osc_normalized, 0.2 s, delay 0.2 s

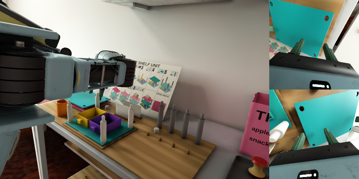R 555 129 85, 2 34 -94, 2 94 34, 66. L 562 342 85, 0 -35 -94, 2 94 -35, 66. Base. Camera -61 -621 417, 76 58 -29, 62 -78 5

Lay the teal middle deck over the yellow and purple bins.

[0.000, 0.000, 0.000, 0.000, 0.000, 0.000, -0.20, 0.000, 0.000, 0.000, 0.000, 0.000, 0.000, -0.20, 0.000, 0.000, 0.000]
